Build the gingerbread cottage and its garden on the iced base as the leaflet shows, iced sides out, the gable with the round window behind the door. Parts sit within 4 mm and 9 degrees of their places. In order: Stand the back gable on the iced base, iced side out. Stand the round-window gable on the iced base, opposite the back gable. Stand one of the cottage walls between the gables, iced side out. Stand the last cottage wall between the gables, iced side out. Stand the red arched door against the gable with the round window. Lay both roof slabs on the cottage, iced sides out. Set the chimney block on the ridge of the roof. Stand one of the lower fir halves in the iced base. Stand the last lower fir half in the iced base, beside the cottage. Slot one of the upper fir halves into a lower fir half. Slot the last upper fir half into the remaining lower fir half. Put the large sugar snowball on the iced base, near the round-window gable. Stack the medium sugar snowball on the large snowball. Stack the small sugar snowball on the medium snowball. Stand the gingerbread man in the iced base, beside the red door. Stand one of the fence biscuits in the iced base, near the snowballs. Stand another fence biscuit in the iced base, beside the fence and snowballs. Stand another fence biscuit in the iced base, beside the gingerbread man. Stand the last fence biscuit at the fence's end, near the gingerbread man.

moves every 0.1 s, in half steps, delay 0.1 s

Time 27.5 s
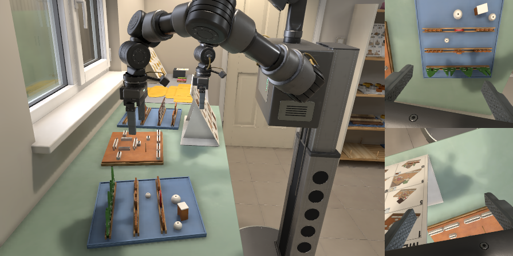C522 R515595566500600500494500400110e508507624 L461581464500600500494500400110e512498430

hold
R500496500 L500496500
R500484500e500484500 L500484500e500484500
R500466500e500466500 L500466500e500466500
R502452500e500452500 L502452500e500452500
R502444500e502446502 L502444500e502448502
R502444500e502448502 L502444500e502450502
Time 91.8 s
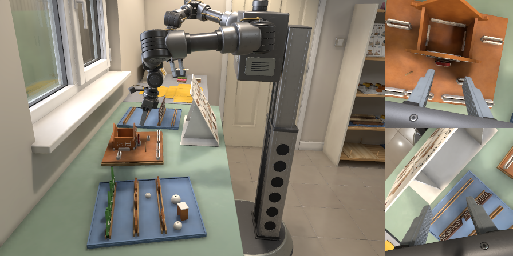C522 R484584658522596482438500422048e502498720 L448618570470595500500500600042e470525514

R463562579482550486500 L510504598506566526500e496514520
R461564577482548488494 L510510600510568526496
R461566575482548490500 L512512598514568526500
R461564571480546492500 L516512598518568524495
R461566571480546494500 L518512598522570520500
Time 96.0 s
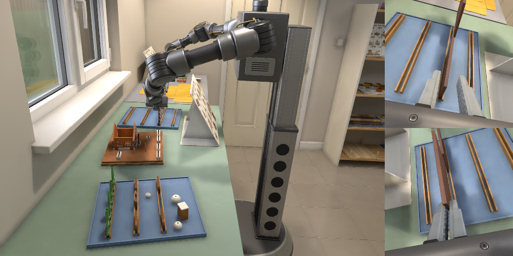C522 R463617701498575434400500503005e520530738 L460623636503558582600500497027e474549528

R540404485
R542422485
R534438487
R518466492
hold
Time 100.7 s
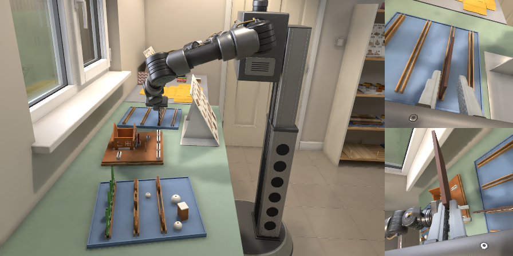C522 R459588661440548436493577564005e546546748 L460623636503558582600500497027e474549528

hold
R502498498
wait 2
R500500500
hold
L500510500
L498526500502500502500
L498546500
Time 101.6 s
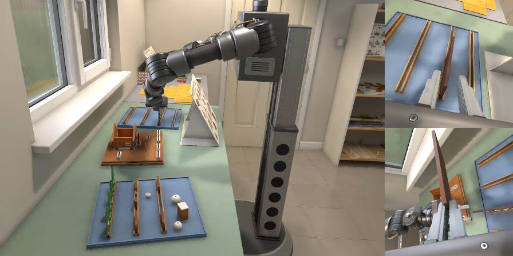C522 R459588661440548436493577564005e546546748 L460624636503558582600500497027e474549528

L500558498
L500556498
L500544498
L500524500
L500510500
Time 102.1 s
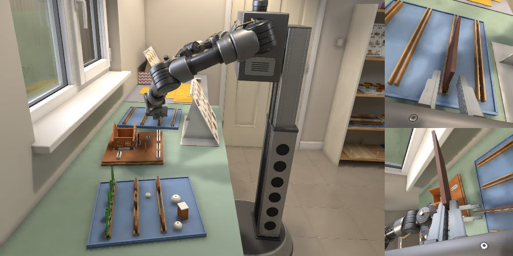C522 R459588661440548436493577564005e546546748 L460636636502557582600501497027e477558531

hold
hold
L500498500500500500473
hold
hold
hold
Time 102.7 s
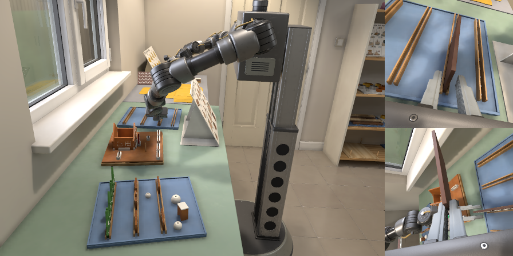C522 R459588661440548436493577564005e546546748 L460637636502557582600501497016e478559532

hold
hold
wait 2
L500474498
L498450496500496498500
L492436478498482490500e483454458
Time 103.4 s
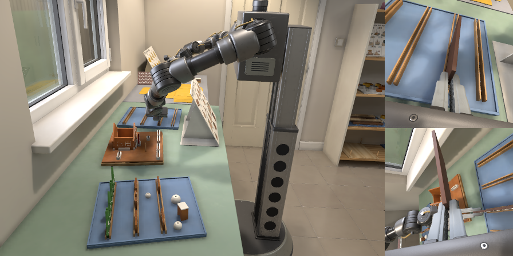C522 R459588661440548436493577564005e546546748 L460636636502557582600501497005e477558531

L489444456496466482500
L483452440496454476500
L483464436500448474500
L481472436502448474500
L481478436506448474500
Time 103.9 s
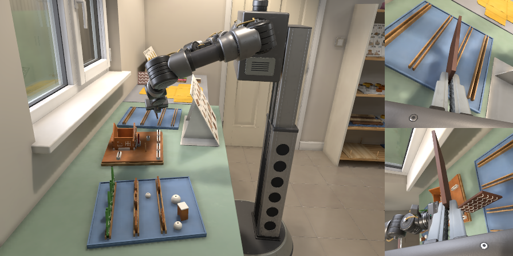C522 R459588661440548436493577564005e546545748 L457623625487560579595486526005e476550516

L481480436508448474500
L483484436512448476500
L481484434514448478500e527512438
L483486434518448480500e529516442
L479486434520446482500e535522443
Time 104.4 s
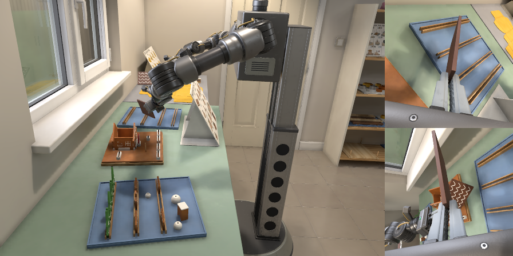C522 R459588661440548436493577564005e546545748 L452618609465559573569464563005e481552500

L481490434522446484500e541530447
L479490434524448486500
L481492434526448490500
L481496432526448494500
L481498432528446498500
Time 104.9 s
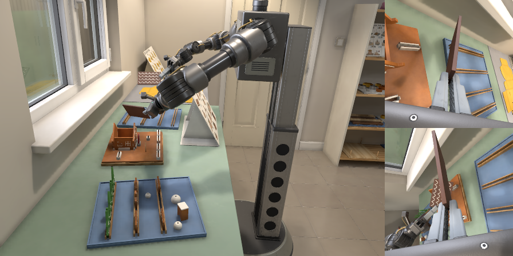C522 R459588661440548436493577564005e546545748 L447615593441552562530443576005e491559487

L479502430528446502500
L481504430526448504500
L483510438522454506500
L487512452518464506500e532550517
L492510474510478504500
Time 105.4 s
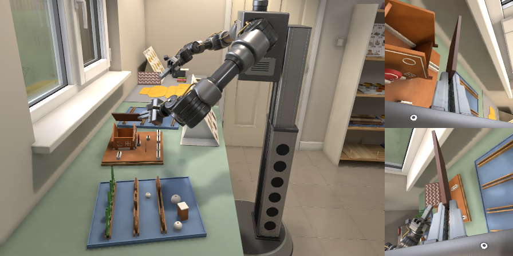C522 R459588661440548436493577564005e546545748 L442616576418540541498426567005e504573483

L496504492
hold
hold
hold
L502516500498502502500
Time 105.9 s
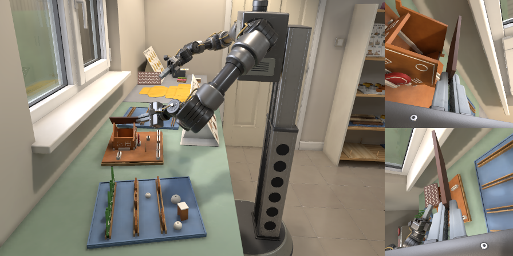C522 R459588661440548436493577564005e546546748 L441617572414537535493423564005e506577485

L504530500
L504530500
L502518500500500502500
L500510500
L500506500
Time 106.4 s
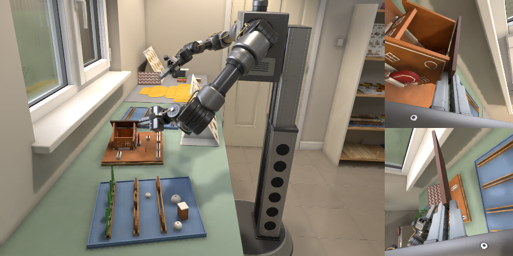C522 R459588661440548436493577564005e546546748 L442622572414536535494424564005e508579486

L500502500
hold
hold
L500500500500500500513
hold
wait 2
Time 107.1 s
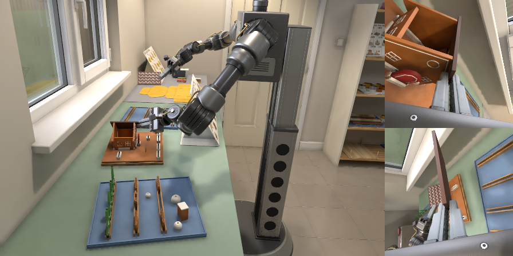C522 R459588661440548436493577564005e546546748 L442623572414536535494424564006e508580487

hold
hold
L510496496
L528488488
L542472477500504498500
L551448463498510492500
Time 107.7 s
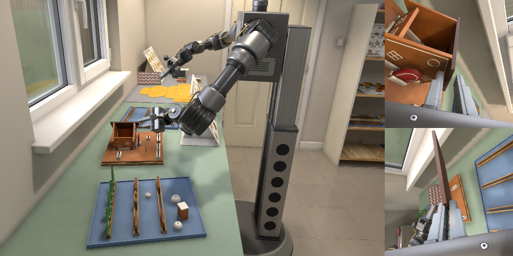C522 R459588661440548436493577564005e546546748 L444622571414536535494424564018e509580485

L549446443496522486503e504402398
L547468421492536476500
L546498401487546470506
L550516389483548464500
L554522387481550464505
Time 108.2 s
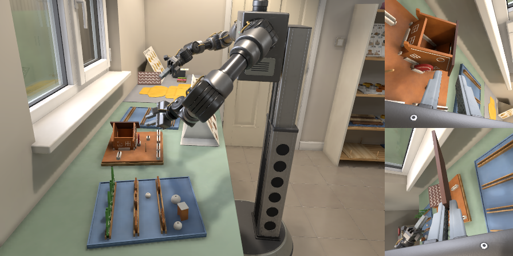C522 R459588661440548436493577564005e546546748 L455614556429549550499428569024e512555461

L554522383477550464500
L554522383475550466504
L552520381473550468500
L552520379471550470504
L550518377468552473500e496460496
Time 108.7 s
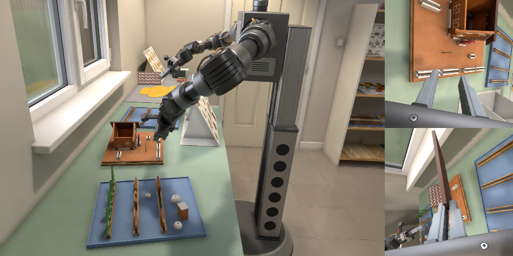C522 R459588661440548436493577564005e546546748 L469619529469575559512441580033e523532447

L550516379466550475505e488466502
L548514377464550477500e478472508
L548516375462550481503e476478510
L546516375462550483500
L544518375462550487500
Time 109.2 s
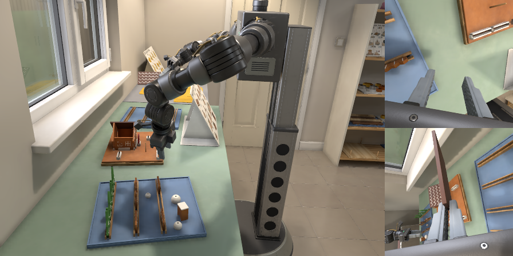C522 R459588661440548436493577564005e546545748 L481623498507591540538460583045e522524447

L544518371460552489500
L542520373460550493500
L540520371458550495500
L538520371460550499500
L536520373460550501500
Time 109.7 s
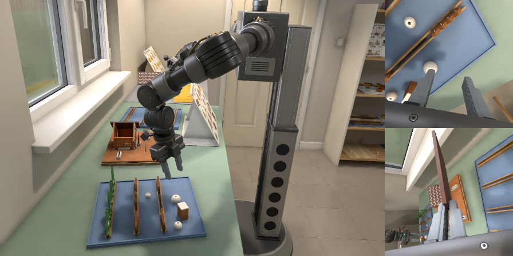C522 R459588661440548436493577564005e546545748 L492628468523597503570482569045e520523448

L532522387464544503500
L524526408470536505500e532518487
L515522438480522506500e526520490
L507512470490510502500
hold
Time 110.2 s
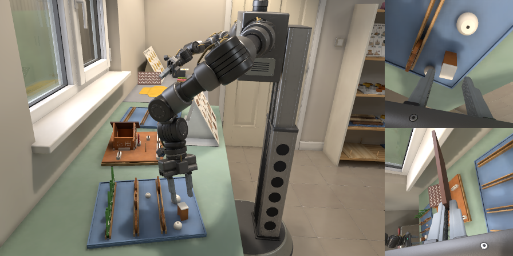C522 R459588661440548436493577564005e546546748 L499634443516594471589499545045e527526445

L498500500
hold
R500498496
R496496476
R493496452
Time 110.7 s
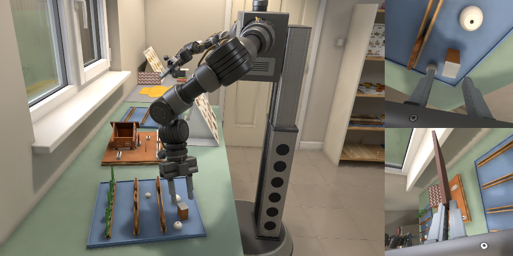C522 R459588661440548436493577564005e546546748 L498634442515594469590500544045e527526445

R487500424
R484506402502502500500
R484512390
R484516388e425550437
R484518392e429548429
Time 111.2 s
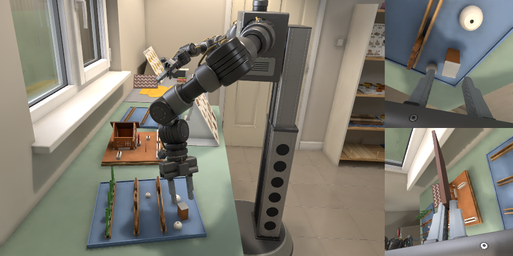C522 R456589641439548437494576564005e533555738 L498634442515594469590500544045e527526445

R484520392e433548423
R486522392e439550417
R486520392e443546413
R484520392e450544409
R484520392e454540405
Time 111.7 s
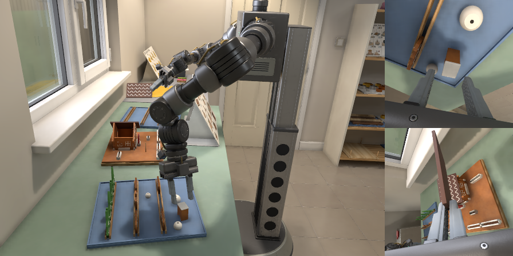C522 R452594614439548437494576564005e516567719 L498634442515594469590500544045e527526445

R486522394e460536405
R486522390
R484522392
R484524392 L500500500
R486532394
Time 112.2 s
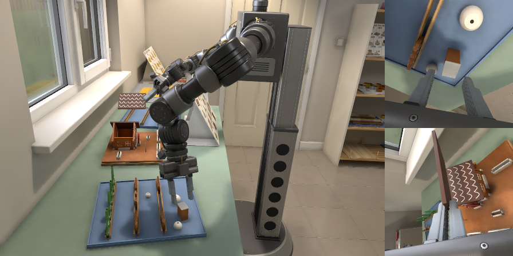C522 R447599587439548437494576564005e506575694 L498634442515594469590500544045e527526445

R488544398
R488558406
R491572414
R495570434
R499562454
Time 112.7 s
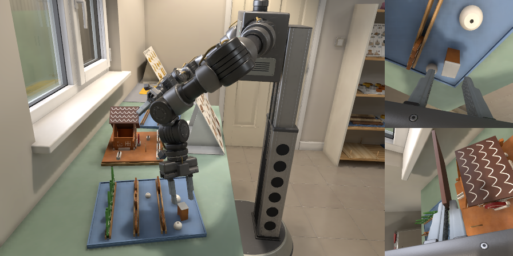C522 R443610563439548437493576564005e504581670 L499634442515594469590500544045e527526445

R502540476
R504518490
R504506498
R504504498500500500500
hold
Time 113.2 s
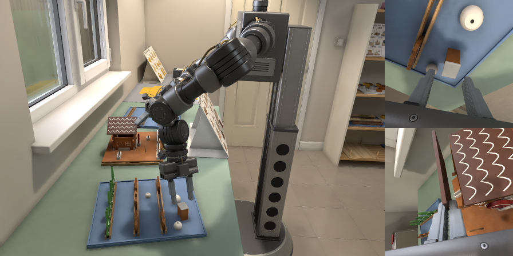C522 R442618557439548437493576564005e505583663 L498634442515594469590500544045e527526445

hold
hold
hold
hold
R506504500
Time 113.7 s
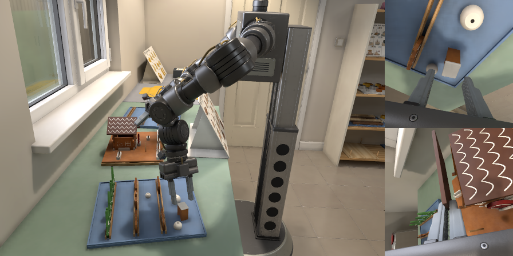C522 R442618557438548437493576565005e505583663 L499634442515594469590500544045e527526445

R512518502
R516530502498498498500
R514530504
R508522504
R504516504
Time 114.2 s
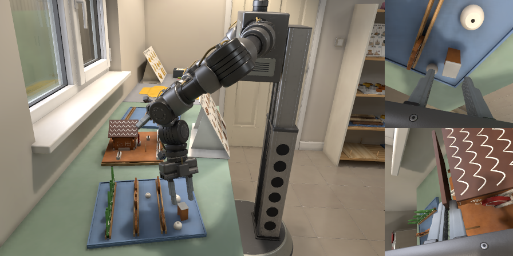C522 R444621557439548436493577564005e506584663 L499634442515594469590500544045e527526445

R504514502
R504512502
R506510500
hold
hold
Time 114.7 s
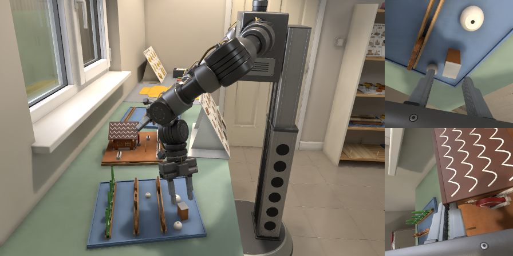C522 R443624557439548436493577564005e507585663 L498634442515594469590500544045e527526445

hold
hold
hold
R500502502500500498513
hold
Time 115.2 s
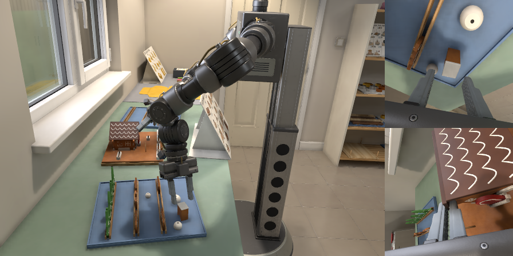C522 R444624557439548436493577564005e507585663 L498634442515594469590500544045e527526445

hold
hold
hold
hold
Re488486502
Re466464503
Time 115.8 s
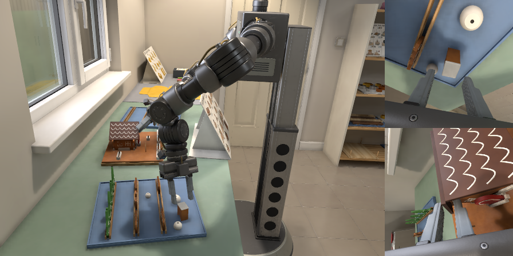C522 R444624557440548436494577564018e507585663 L498634442515594469590500544045e527526445

R500500500e450444503
Re448438499
Re450434493
Re452432487
Re456432481
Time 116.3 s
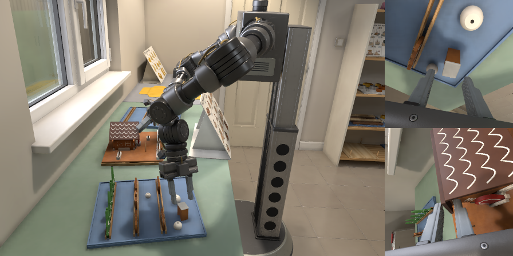C522 R444624557440548436494577564018e497573663 L498634442515594469590500544045e527526445

Re460432475
Re465432467
Re469432461
Re475434458
Re479436452
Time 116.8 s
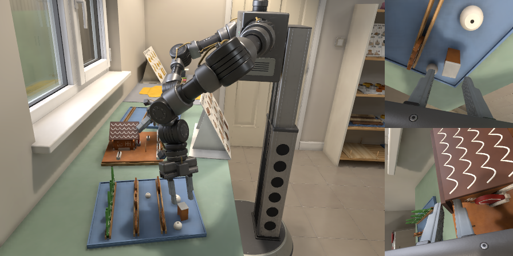C522 R444624557440548436494577564018e487556656 L498634442515594469590500544045e527526445

Re487452460
hold
hold
hold
hold
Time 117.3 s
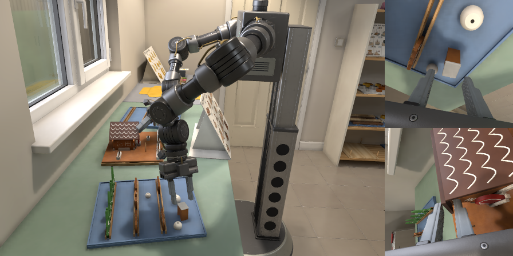C522 R444624557440548436494577564018e485547650 L498634442515594469590500544045e527526445

hold
R514490514e496500522
R528478528e493496546
R545458543502490498500e493492584
R561440549506476496506e494482608
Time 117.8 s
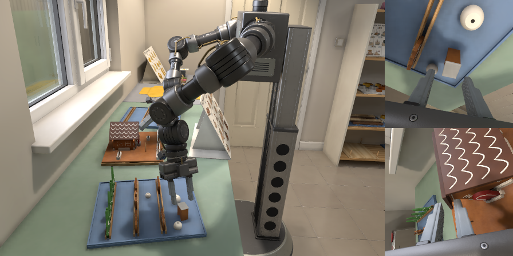C522 R448622560440549436494576564018e484546654 L498634442515594469590500544045e527526445

R573426549510458492500e494460620
R583422545512442490514
R589424546516432490500
R593428550518428490508
R595434554522428490500
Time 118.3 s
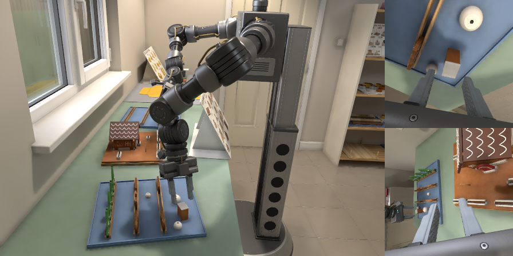C522 R467604572473559423471571564038e482532678 L498634442515594469590500544045e527526445

R595438558522428494507e504376520
R593442560522428496500
R593446562522426498503
R593450562524426502500
R591454564522426504500
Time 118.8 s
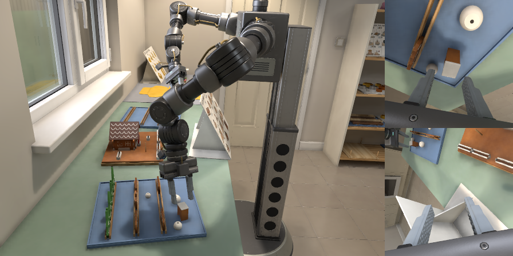C522 R490589586519572434437561548050e483504684 L498634442515594469590500544045e527526445

R589460566522426506500e514422474
R585468565520430508500e515434470
R571478557516438508500e515438462
R555490545514450508500e511454460
R532498527508470504500e506474472
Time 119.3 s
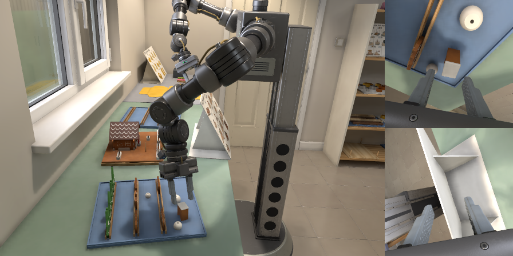C522 R510581601543583465415550514050e487484678 L498634442515594469590500544045e527526445

Re502490486
hold
R500500502
hold
hold
